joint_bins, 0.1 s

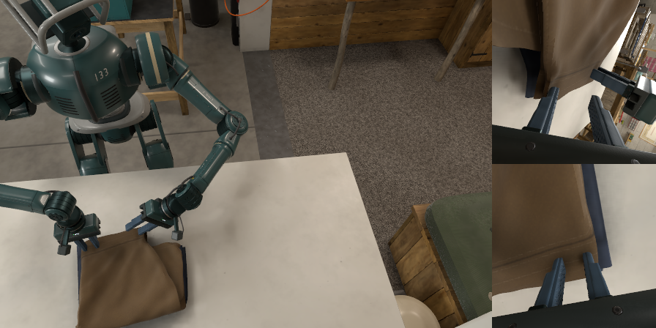R joints 92 29 -105 98 -95 73 71, 474 -96 50, 10 1 -100, -1 -100 -1, 24. L joints 48 39 -56 93 -74 59 30, 470 46 73, -2 -84 -53, -1 -53 85, 40. Torso joints 351. Base. Camera 1024 226 1086, -55 17 -82, 29 96 0

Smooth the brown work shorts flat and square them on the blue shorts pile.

128 128 128 128 128 128 128 57 128 128 128 128 128 128 128 93 128 128 128 128
